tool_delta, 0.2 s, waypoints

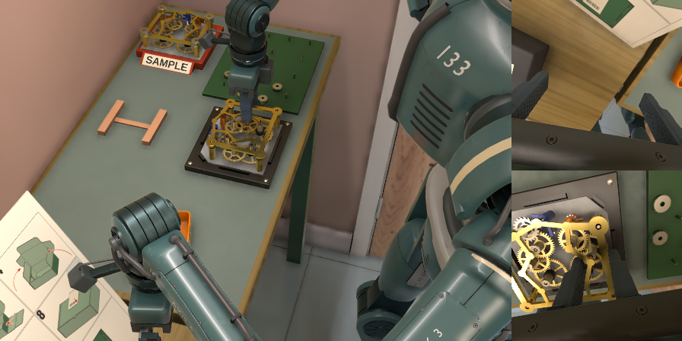R 0 876 975, 2 100 -1, 24 0 97, 29. L -113 803 464, 0 100 0, 3 0 100, 110. Base. Camera 940, 1 73 68, 100 -1 0

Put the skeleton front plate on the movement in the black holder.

R500500508500500500471 L500500500 B500500500
